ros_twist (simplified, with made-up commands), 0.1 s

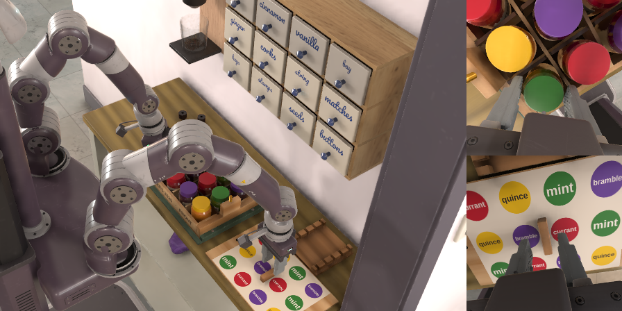R 392 -388 57, 1 1 -100, 0 -100 -1, 36. L 347 56 70, 14 -13 -98, -71 -70 0, 57. Base. Camera -298 -1073 1357, 45 56 -70, 81 -59 4

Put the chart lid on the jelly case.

right_twist: {linear: {x: -0.015, y: -0.004, z: -0.083}, angular: {x: -0.02, y: -0.04, z: 0.00}}
right_gripper: {position: 0.036}
left_twist: {linear: {x: 0.014, y: 0.031, z: 0.107}, angular: {x: 0.02, y: 0.03, z: 0.00}}
left_gripper: {position: 0.057}
cmd_vel: {linear: {x: 0.000, y: 0.000}, angular: {z: 0.00}}
